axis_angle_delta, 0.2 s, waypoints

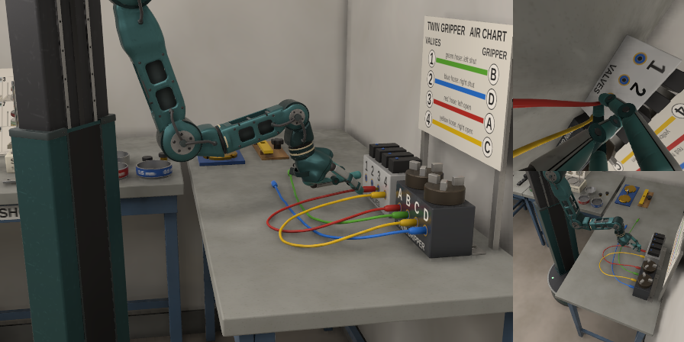R 462 323 53, 67 49 -56, 45 33 83, 20, tips 0 35 135, 8 5 157, -9 5 158. Base. Camera 909 -1158 526, -41 87 -27, 90 43 -1

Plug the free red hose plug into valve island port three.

position: 0.6 0.4 0.0; rotation: 0.47 0.15 -0.87 0.4; gripper: 0.6; thumb: 0.0 0.0 0.0; index: -1.1 -0.7 -0.6; middle: 1.2 -0.7 -0.6
base: 0.1 0.0 0.0
